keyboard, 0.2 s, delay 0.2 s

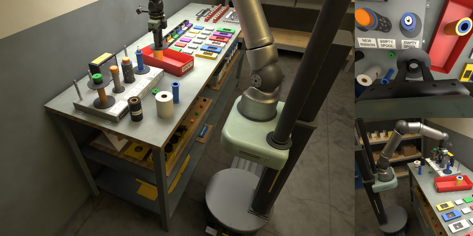R -100 473 1088, 1 100 0, 30 0 95, 36. Base. Camera 1546, -1 67 74, 100 1 0

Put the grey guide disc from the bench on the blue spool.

> a38 f3 w11 x10
